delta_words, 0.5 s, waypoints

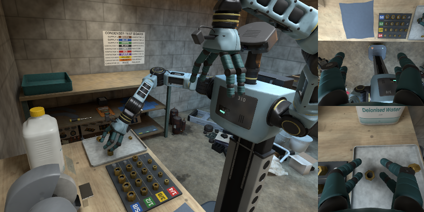R -216 518 755, -53 79 -30, -49 0 87, 40, tips 19 -28 131, 19 28 131, -19 28 131, -19 -28 131. L 152 128 478, 0 100 0, -52 0 86, 112, tips 19 66 131, 19 -66 131, -19 -66 131, -19 66 131. Base. Camera 581, 2 38 92, 100 -5 0

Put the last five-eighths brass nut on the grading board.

R right 1 down 4 tipnear 1 ccw 2 tipleft 2 close 1i500500500m500500500r500500500 L right 0 B500500500
